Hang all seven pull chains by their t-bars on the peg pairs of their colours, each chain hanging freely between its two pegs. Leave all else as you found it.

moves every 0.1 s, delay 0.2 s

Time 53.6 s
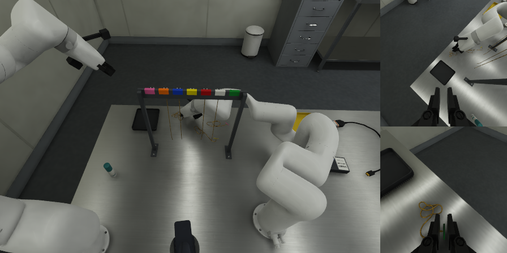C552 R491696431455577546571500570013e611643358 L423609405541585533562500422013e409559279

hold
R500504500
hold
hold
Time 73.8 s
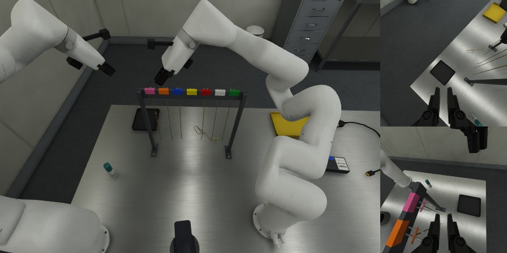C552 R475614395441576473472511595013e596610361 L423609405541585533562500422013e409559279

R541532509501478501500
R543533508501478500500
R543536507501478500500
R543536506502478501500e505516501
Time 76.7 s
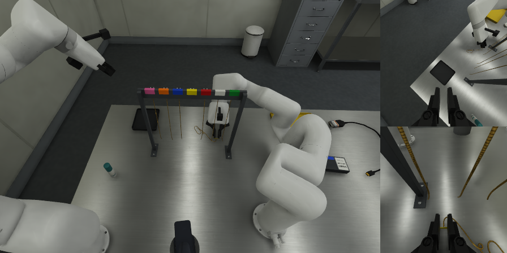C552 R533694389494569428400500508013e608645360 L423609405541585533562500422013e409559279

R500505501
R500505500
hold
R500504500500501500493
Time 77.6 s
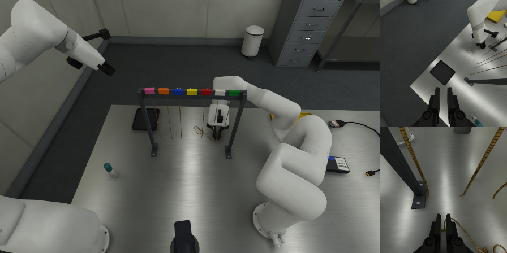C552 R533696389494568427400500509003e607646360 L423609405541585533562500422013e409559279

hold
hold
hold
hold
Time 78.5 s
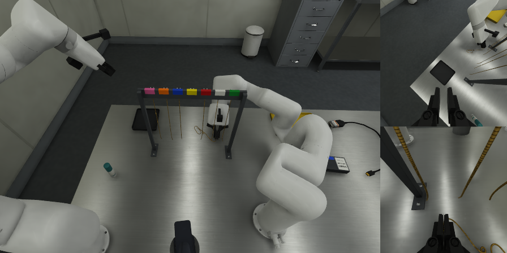C552 R533691389492569428401500511001e609644360 L423609405541585533562500422013e409559279

R500445508500511500500e508484497
R500441510501514500500e509481496
R499439510501516500500e510478495
R498440510501518500500e511478494
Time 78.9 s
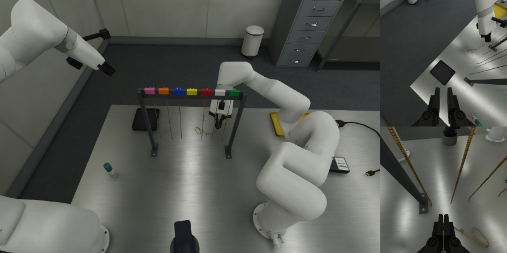C552 R533671393481570431403500526001e612637359 L423609405541585533562500422013e409559279

R498440510501519500500e511479492
R498443510501521500500e512480491
R497447510501521499500e512481490
R496453509501522499500e513483489
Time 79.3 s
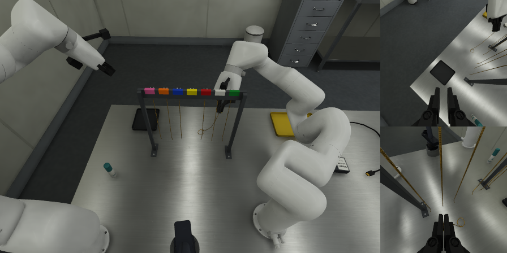C552 R532648396466571439413500549001e616628356 L423609405541585533562500422013e409559279

R495457507501521499500e513485488
R495461506501521499500e514487487
R495463506502521500500
R494467505502521499500
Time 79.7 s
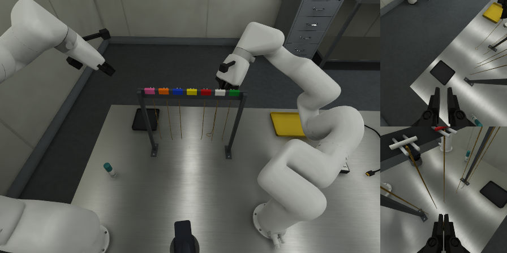C552 R530631399451573452430501572001e621622352 L423609405541585533562500422013e409559279

R494470505501521499500
R493474504501521499500
R493476504501522499500
R493479503501522499500
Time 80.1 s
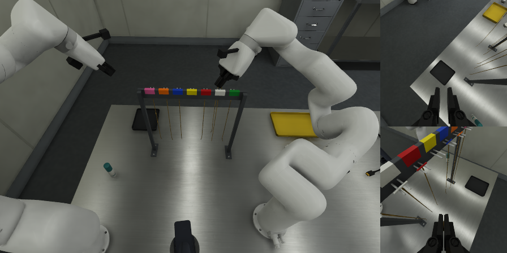C552 R528619401441575468453501588001e625616346 L423609405541585533562500422013e409559279

R492481502501521499500e510491485
R491484501501521499500e509491485
R491485501501521499500e508489485
R491486500500521498500e507485483
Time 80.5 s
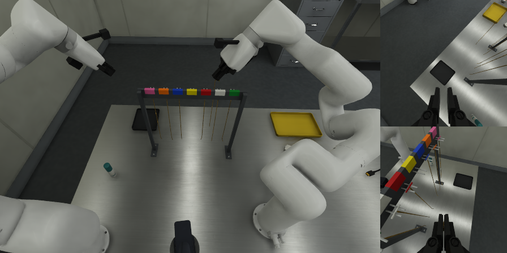C552 R525612402437576486479500598001e629612341 L423609405541585533562500422013e409559279

R491488500500521498500e505484484
R491489500500522499500
R491491499501521499500
R491492498500521499500
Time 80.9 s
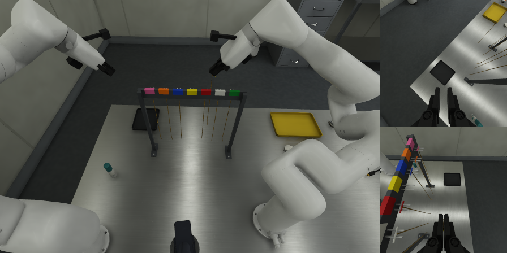C552 R521607402437578505508500600001e631606335 L423609405541585533562500422013e409559279

R490493498500521498500
R490494498500522498500
R490495497500521498500
R490496497499521499500
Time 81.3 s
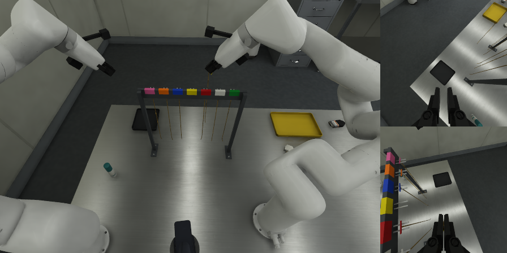C552 R517605402443579522535500593001e630597328 L423609405541585533562500422013e409559279

R490496496499521499500
R490498496499521499500
R490497496499521498500
R490499495499521498500
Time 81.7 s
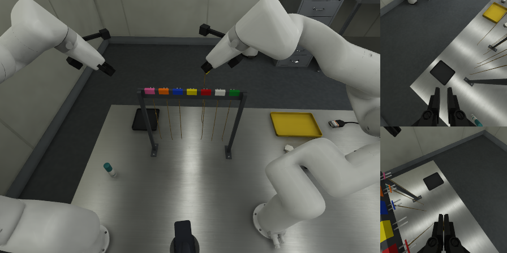C552 R513603400452580535560501580001e626587321 L423609405541585533562500422013e409559279

R491499495499521498500
R491499494499521499500
R490500493499521499500
R490500493499521499500
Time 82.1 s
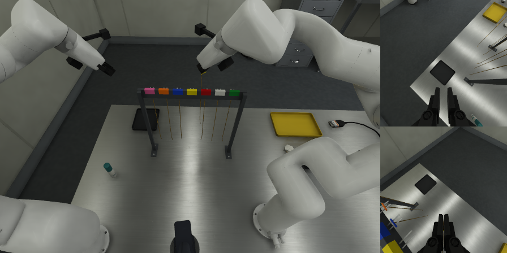C552 R510603398466582546580500560001e619577315 L423609405541585533562500422013e409559279

R491501492499521499500
R491501491498521499500
R491501490498521499500
R491502489498520499500
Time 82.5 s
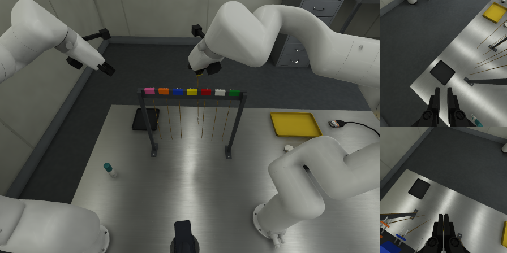C552 R506603395480583552594500535001e609570310 L423609405541585533562500422013e409559279

R492501489498520499500
R493502489498518500500
R494501490499515500500
R496501493499512500500
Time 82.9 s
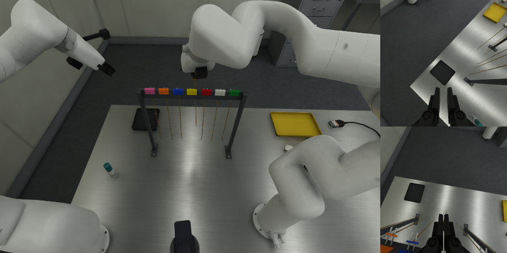C552 R503604391495585553600500509001e599565307 L423609405541585533562500422013e409559279

R497501494499508499500
R498500496499505499500
R499500498500502500500
hold
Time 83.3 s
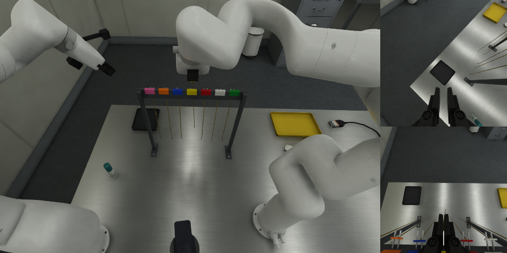C552 R502604389502585552600499497001e594563306 L423609405541585533562500422013e409559279

hold
hold
hold
hold
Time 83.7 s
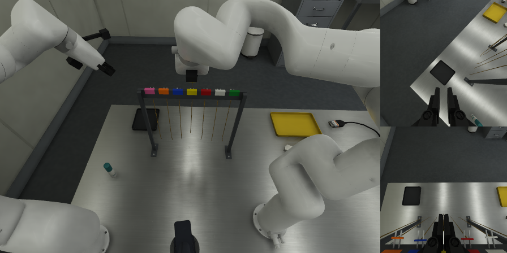C552 R502604389502585552600500496001e594563306 L423609405541585533562500422013e409559279

hold
R500504493
R499508486
R499511482
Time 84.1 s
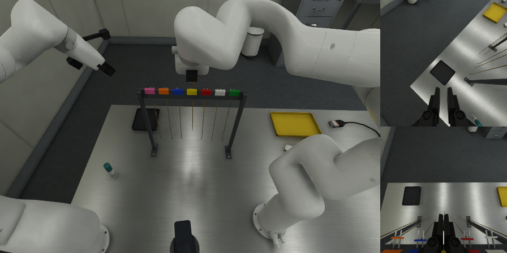C552 R502605388502585552600500496001e595563306 L423609405541585533562500422013e409559279

R499510485
R500508491
R500505496500500500510
R500503499500500500503
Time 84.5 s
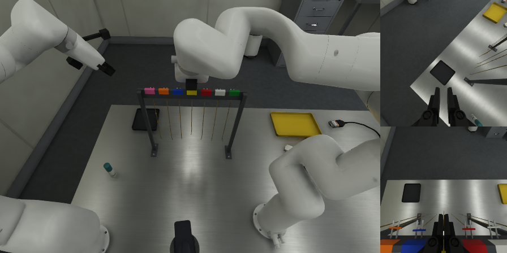C552 R501608382502585553600500496001e597564306 L423609405541585533562500422013e409559279

hold
hold
hold
hold
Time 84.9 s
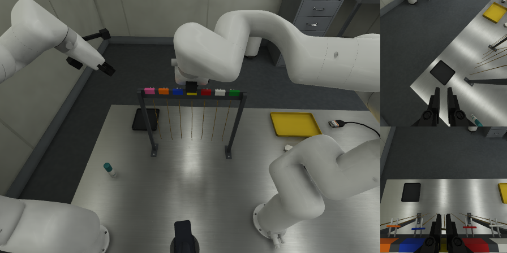C552 R501609382502585553600500496008e598564306 L423609405541585533562500422013e409559279

hold
hold
R500497501 L500500500500500500540
R500493502 L500500500500500500540
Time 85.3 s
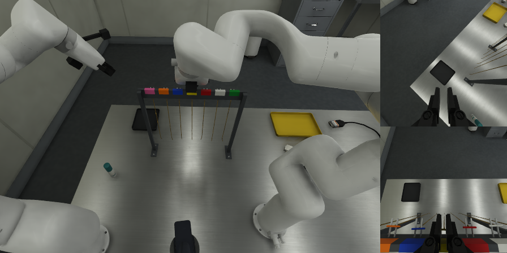C552 R501609382502585553600500496008e598564306 L423609405541585533562500422013e409559279

R500486506 L500500500500500500540
R500481511500500500540 L500500500500500500540
R501475520500500500540 L500500500500500500540
R501472527499500500540 L500500500500500500540
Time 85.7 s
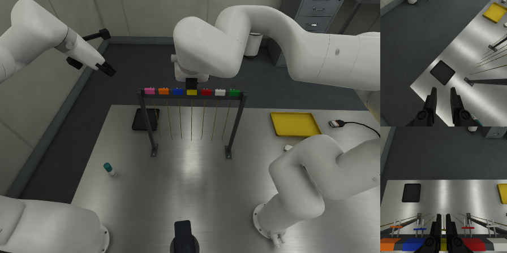C552 R501604384502585553600500496008e596564306 L423609405541585533562500422033e409559279

R502473531500500500540e480495498 L500500500500500500540
R501478529500500500540 L500500500500500500539
R501486524500500500540
R501490519500500500540
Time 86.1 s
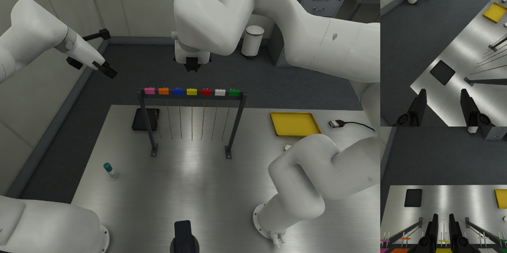C552 R502595395502585552600500496028e589562306 L423609405541585533562500422068e409559279

R500495510501500500540
R499498504501500500540
R500500501500500500535
hold
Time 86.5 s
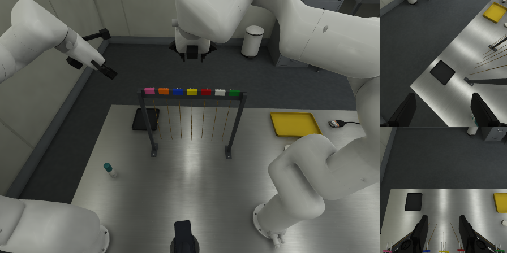C552 R502592400502585552600500496063e586561306 L423609405541585533562500422089e409559279

hold
hold
hold
hold
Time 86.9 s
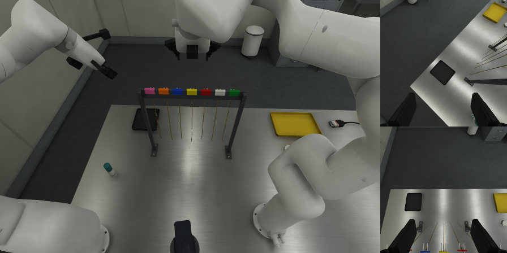C552 R502592400502585552600500496089e585561306 L423609405541585533562500422089e409559279

hold
hold
hold
hold
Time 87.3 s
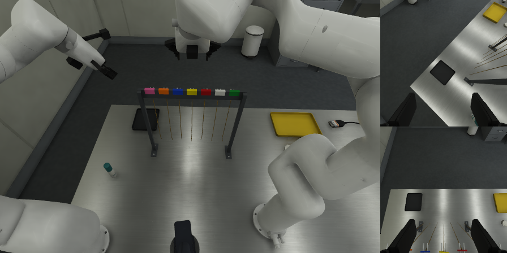C552 R502592400502585552600500496089e586561306 L423609405541585533562500422089e409559279

hold
hold
hold
hold
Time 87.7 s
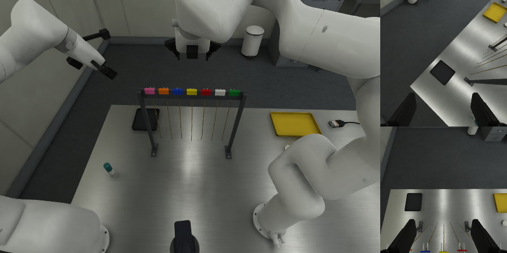C552 R502592400502585552600500496089e586561306 L423609405541585533562500422089e409559279

done
